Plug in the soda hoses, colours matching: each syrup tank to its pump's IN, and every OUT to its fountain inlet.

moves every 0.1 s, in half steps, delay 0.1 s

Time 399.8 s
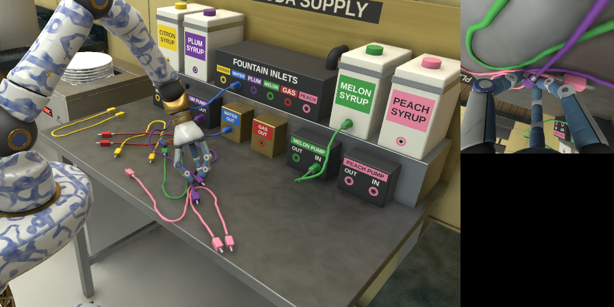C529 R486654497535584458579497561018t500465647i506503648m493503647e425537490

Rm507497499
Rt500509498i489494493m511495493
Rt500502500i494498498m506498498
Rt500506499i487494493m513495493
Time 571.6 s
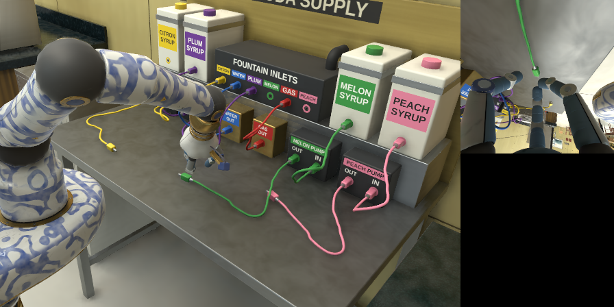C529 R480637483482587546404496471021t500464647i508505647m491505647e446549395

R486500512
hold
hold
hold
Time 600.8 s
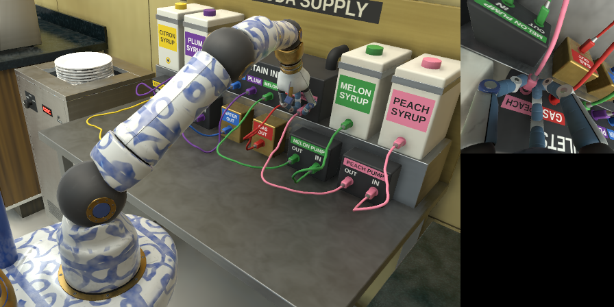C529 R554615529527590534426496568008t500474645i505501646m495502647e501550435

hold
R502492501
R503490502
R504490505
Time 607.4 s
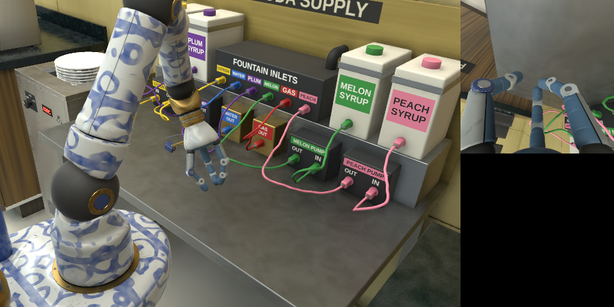C529 R496640468538586464572497569021t500465646i508505646m491505647e468528433

B501538500
B500542500
B500546500
B500549500
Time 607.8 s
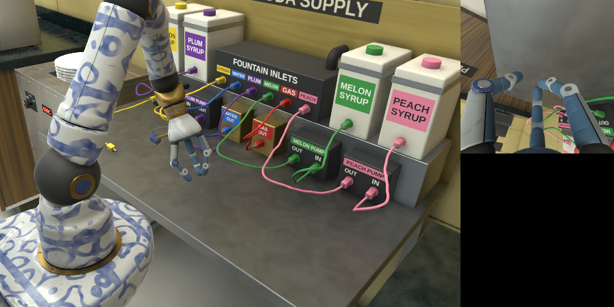C529 R484640479538586464572497569021t500465646i508505646m491505647e456528444

B501551500
B501553500
B501555500
B500556500
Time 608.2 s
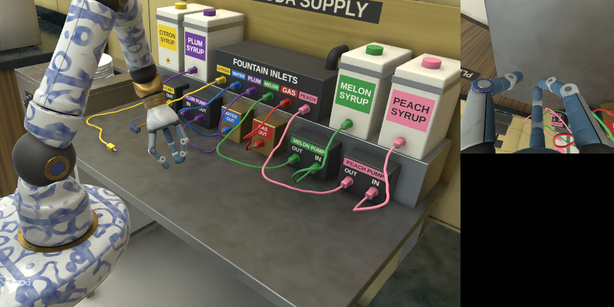C529 R468640493538586464572497569021t500465646i508505646m491505647e440528459

B500556500
B500555500
B501554499
B501552500
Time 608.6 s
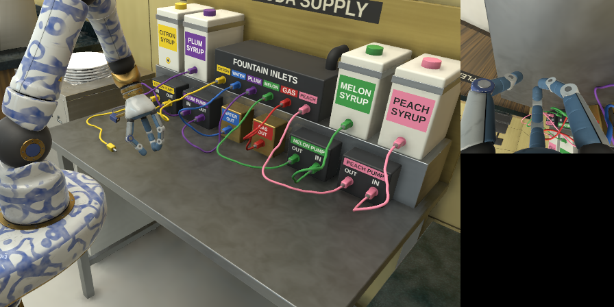C529 R450640509538586464572497569021t500465646i508505646m491505647e422528475

B500550500
B500547500
B500543500
B501539500
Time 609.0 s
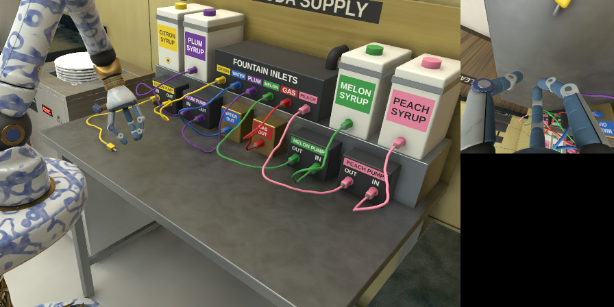C529 R434640524538586464573497569021t500465646i508505646m491505647e406528489

B501535500
B500530500
B500524500
B500519500
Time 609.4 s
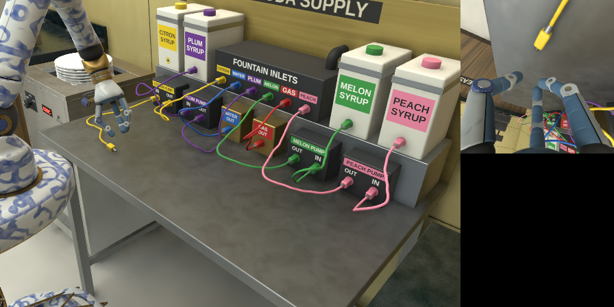C529 R423640534538585464572497569021t500465646i508505646m491505647e395528500

B500513500
B500507500
hold
hold
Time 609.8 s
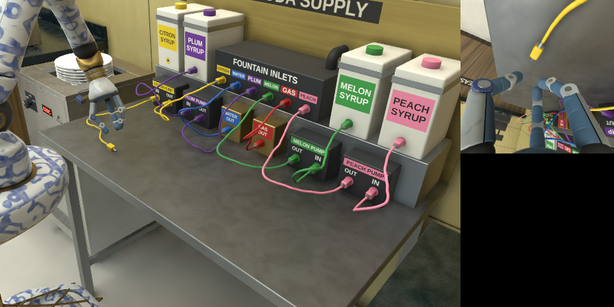C529 R418640538538585464572497569021t500465646i508505646m491505647e390528504

hold
hold
R494514501
R488528503498500499500
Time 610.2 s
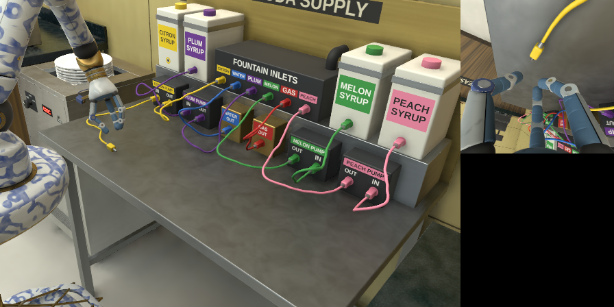C529 R418640538538586464573497569021t500465646i508505646m491505647e390528504

R485542506497500498500
R486550505497500498500
R490552503497500498500
R493544502
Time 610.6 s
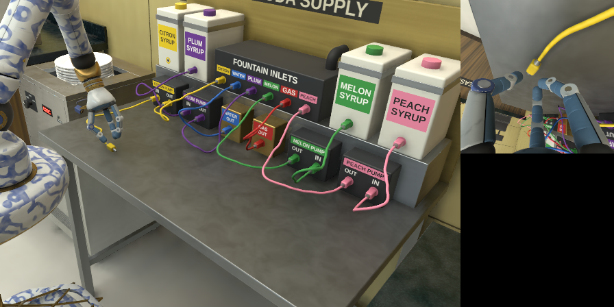C529 R416649539539584462573497569021t500465646i508505646m491505647e392532511

R496532502
R498520499501500498500
R500510500
R500504500
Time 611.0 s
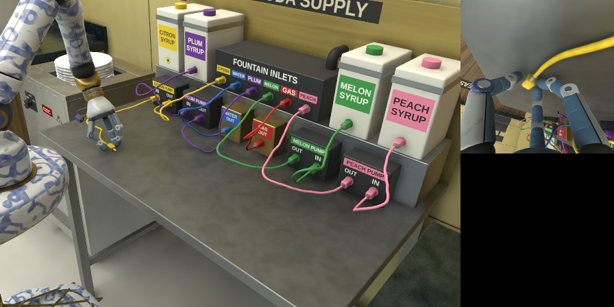C529 R415656539540583462573497569021t500465646i508505646m491505647e394536516

hold
Ri502500501
Rt500502501i499499501m503498500
R497500500t500504501i497498501m505497500
R496500502t500505500
Rt500506500i497498500
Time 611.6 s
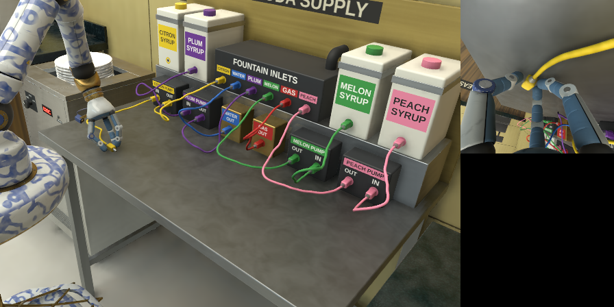C529 R415656539540584462573496569018t500466647i507504647m493504647e394536516

Rt500506500
R500500500t500506499
R499496502500498500500t500505498i492495496m510495495
R494474508500488500500t500516493i480488485m523488484
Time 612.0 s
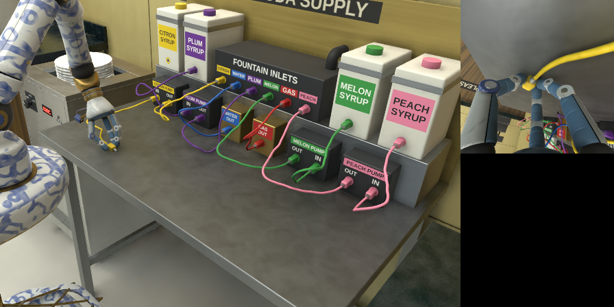C529 R414656539540584462573496569013t500472647i505504648m493503648e394537517

R490450517502474501500t500520491i473484478m528484477
R483444530502456501500
R476452542500444500500t500520492m528485478
R473460550499438502500e476476472
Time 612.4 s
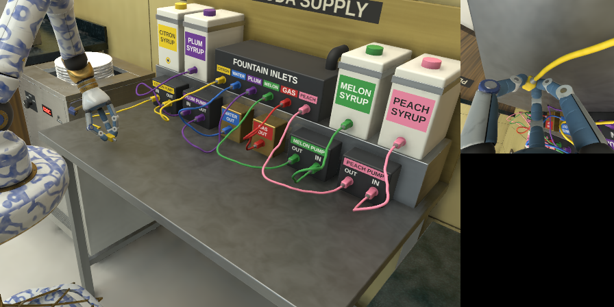C529 R412648543546584471558496581009t500474646i505502647m494502647e389531511

R475464554500436503500
R477462558502436501500t500522490i471484475m530484474
R475458564502436501500t500525488i468483471m533482470
R477456568500438500500t500524489i469483473m532483472
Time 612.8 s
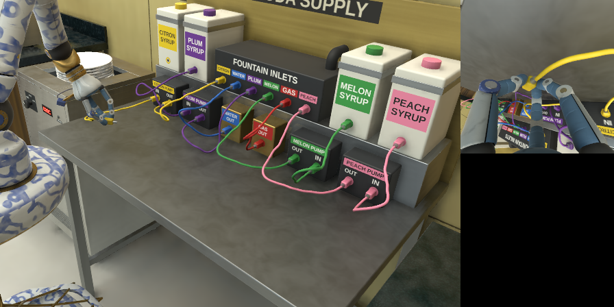C529 R407639556553585495515497599009t500474646i505502647m495502647e384526505

R479456572499438502500t500521491i473485477m529485476
R485454579500436503500t500519492i474486479m527486478
R495450586502438501500t500521491i473485477m529485476
R508448596502440501500t500524489i470483473m532483472
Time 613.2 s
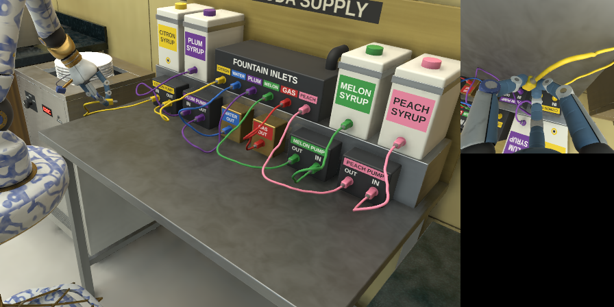C529 R402630572548586518469497595009t500474646i505502647m495502647e381523500

R522448604500444500500t500526487i467482469m534482468e542514507
R538452602500454500500t500527486i466481467m535481466e558526519
R552460600502464501500
R565472594502476501500
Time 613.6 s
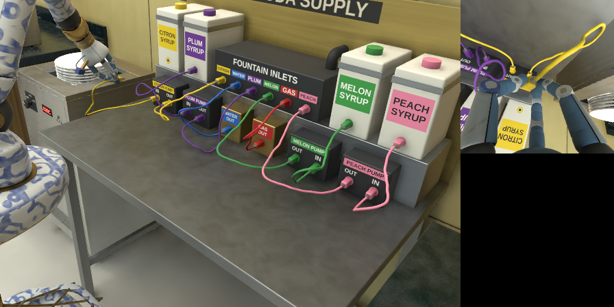C529 R406619594537586535434497575008t500474646i504502647m495502647e389526501

R572484584503488500500
R570496570503494500500
R563506560
R555514549
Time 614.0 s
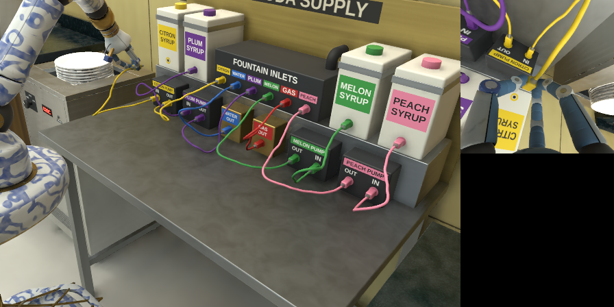C529 R419615613531586540425497566008t500474646i504502647m495502647e401536510

R549516542
R540514533
R534512525
R519508514t500524488i468482471m533482470
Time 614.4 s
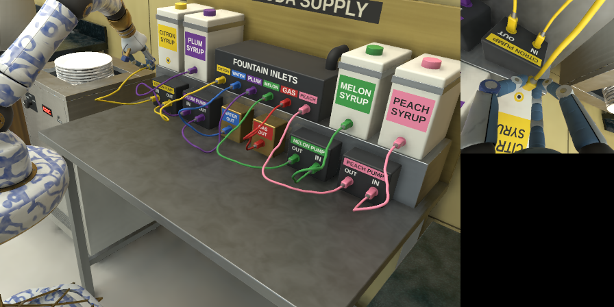C529 R430618622531586540425496566008t500474646i504502647m495502647e406545518

R506502505t500519492i474486479m527485478
hold
hold
hold
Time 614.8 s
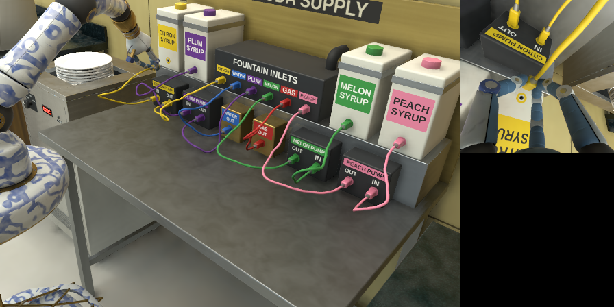C529 R432619624532586541425496566009t500474646i505502647m495502647e407547519

R506488515504498498500
R513478530506498495500
R516484529
R514494521
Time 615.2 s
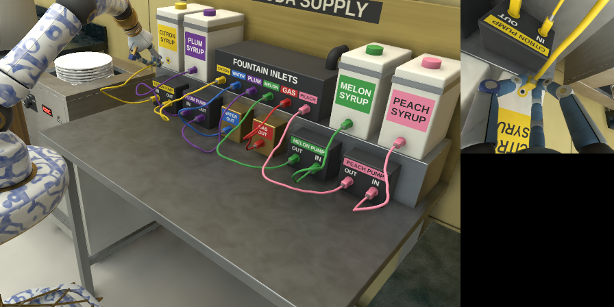C529 R434616628533584543424496565009t500474646i505502647m495502647e407548521

R514498515
R512498514
R512500511
R512500511
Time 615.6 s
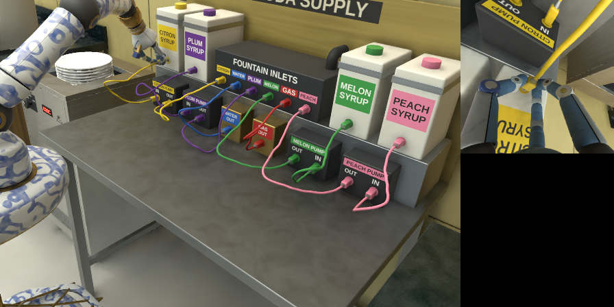C529 R437616632533584543424496565009t500474646i505502647m495502647e407552524

R512500511
R512500514
R518500519t500522490i471484475m530484474
R520500520t500525488i468483471m533482470
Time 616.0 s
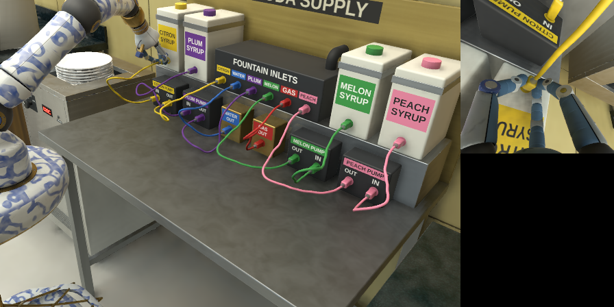C529 R439616634533584543424496565008t500474646i505502647m495502647e407555527

R520500520t500527486i465481467m534481466
R516500515
R516500515
R513500512m533482467
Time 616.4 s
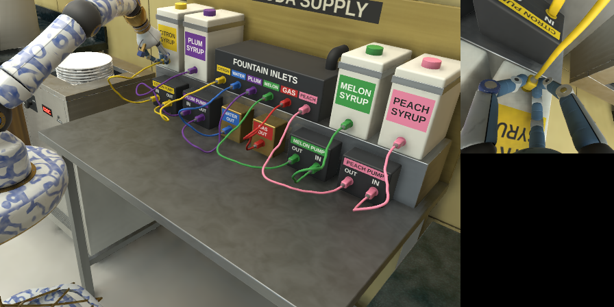C529 R440616635533584542425496566008t500474646i506501647m497501647e407558529

R506500505
R501498498e511492486
R500498497i465482467e510494490
hold
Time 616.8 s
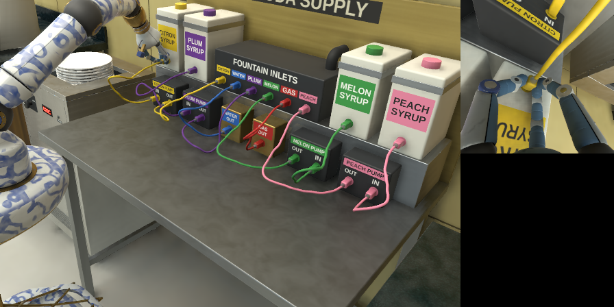C529 R440616635533584543425496566008t500474645i506501647m496501647e407557528

R503498500
hold
Rt500509496i480490484m520489484
Rt500484500i503503500m495503500
Rt500485499
Rt500485499
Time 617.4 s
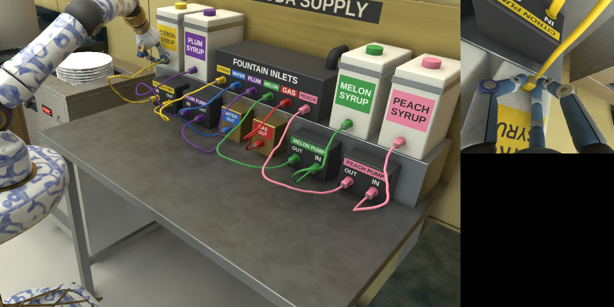C529 R439616635533584543424496565011t500472645i506502647m495502647e408556528

Rt500495500
Rt500504501i501501500m499501500
Rt500507501i502501499m499501499
Rt500506501i501500500m500501500
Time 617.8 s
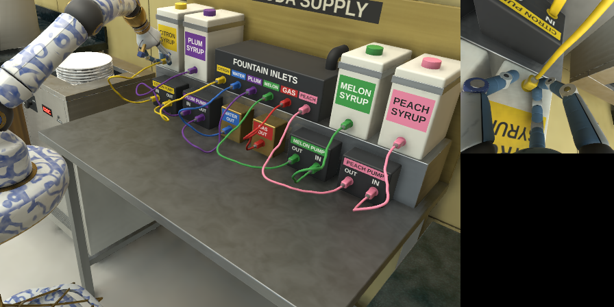C529 R440616635533584543424496565024t500459645i508505647m492505647e408556527

hold
Rm500500501
Rm500499500
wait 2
R492482494
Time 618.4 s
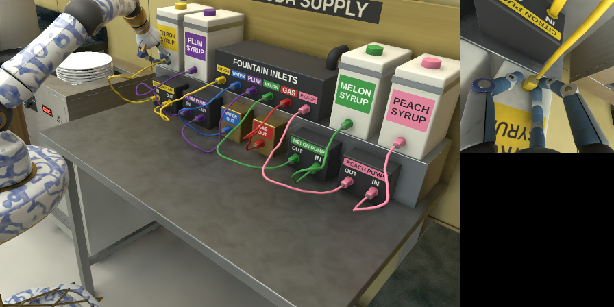C529 R440616635533584543424496565021t500465646i509505647m491505647e408556527

R479462484
R462448461499502502500
R448448436498508506500
R449454411495520514500t500499500
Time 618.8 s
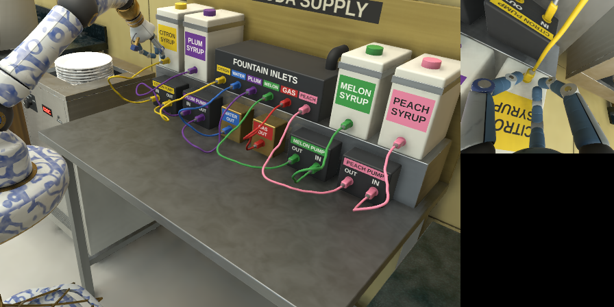C529 R434608629533584543425496566021t500465646i509505647m491505647e406550523

R457462395490530520500
R467466387486538522500
R474468388485542524500
R480470387484546521500
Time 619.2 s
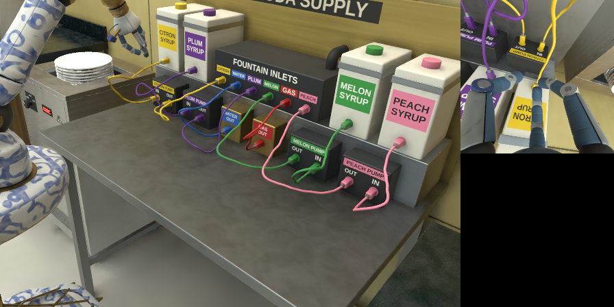C529 R426600607530590530443492582021t500464646i509505647m491505647e401535509

R482472388484544518500e475464446
R484474398486536515500
R489478414489528512500
R490484440492518507500
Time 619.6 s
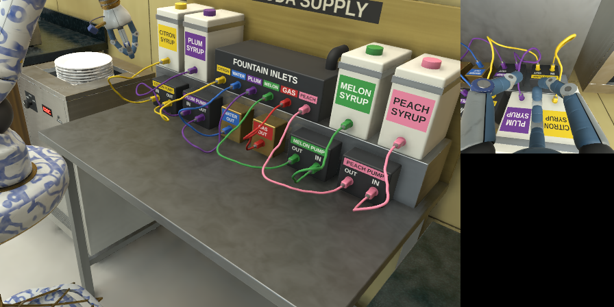C529 R422594584526596514470494595021t500464646i509505647m491505647e395526496

R495492464495508504500
R499496482496504502500
hold
hold
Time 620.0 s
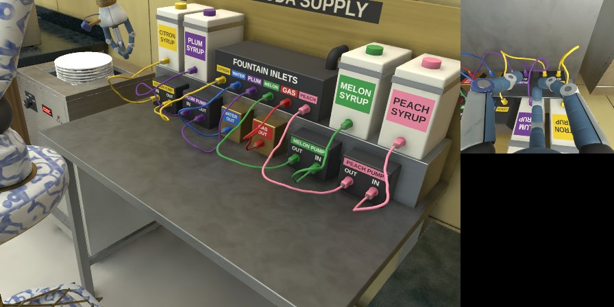C529 R421592577525596510476496597021t500464646i509505647m491505647e390523491

hold
hold
hold
hold
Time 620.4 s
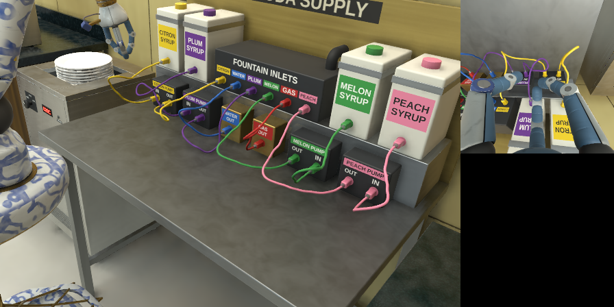C529 R421593577525597509476497597021t500464646i509505647m491505647e390523491

hold
hold
hold
hold
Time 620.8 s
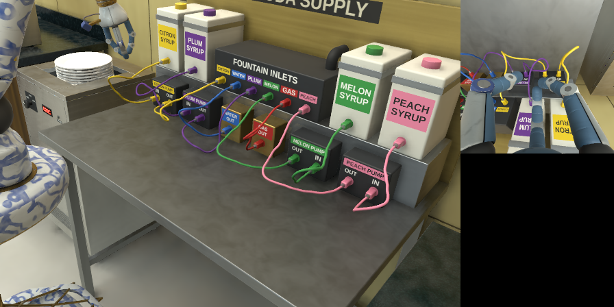C529 R421593577525597509476497597021t500464646i509505647m491505647e390523492

done
